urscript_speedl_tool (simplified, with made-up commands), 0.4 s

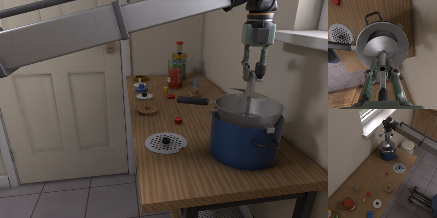R 243 171 669, 0 100 0, 100 0 -9, 20. Base. Camera 418, 0 38 93, 100 0 0

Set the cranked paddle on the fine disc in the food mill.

speedl(in_tool([0.000, -0.001, 0.061, 0.00, 0.00, 0.00]), a=5)
rq_move(255)
set_base([0.000, 0.000, 0.000])
